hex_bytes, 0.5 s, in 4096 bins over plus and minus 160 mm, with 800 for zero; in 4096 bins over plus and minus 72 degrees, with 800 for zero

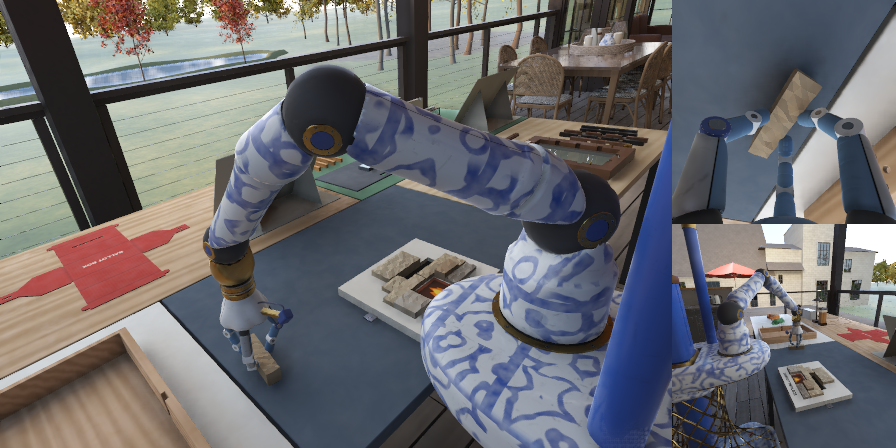R -212 566 583, 1 100 0, -82 1 -57, 33, tips 0 -26 147, 21 14 145, -19 13 145. Base. Camera 600, -4 46 89, 100 10 0

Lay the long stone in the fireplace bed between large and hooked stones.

7EC4D96AB768762949DED8008008008107F08067F67F1801800800800
